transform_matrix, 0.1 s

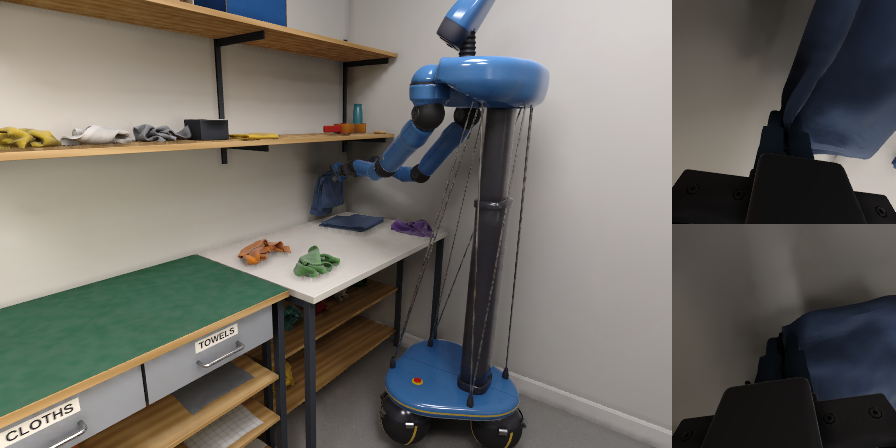R 825 -356 1077, 95 3 -31, -31 -10 -95, 7. L 800 -150 1078, 94 -12 -31, -34 -22 -92, 8. Base. Camera -503 1609 1383, 56 -79 -25, -82 -58 1
right matrix: 0.063 -0.305 0.950 0.825 -0.995 -0.098 0.035 -0.356 0.082 -0.947 -0.310 1.077; gripper: 0.007
left matrix: -0.045 -0.335 0.941 0.800 -0.968 -0.216 -0.124 -0.150 0.245 -0.917 -0.315 1.078; gripper: 0.008
base: 0.000 0.000 0.000

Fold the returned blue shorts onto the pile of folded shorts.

right matrix: 0.062 -0.303 0.951 0.824 -0.995 -0.097 0.035 -0.356 0.081 -0.948 -0.307 1.071; gripper: 0.005
left matrix: -0.045 -0.335 0.941 0.799 -0.968 -0.216 -0.124 -0.149 0.245 -0.917 -0.315 1.073; gripper: 0.004
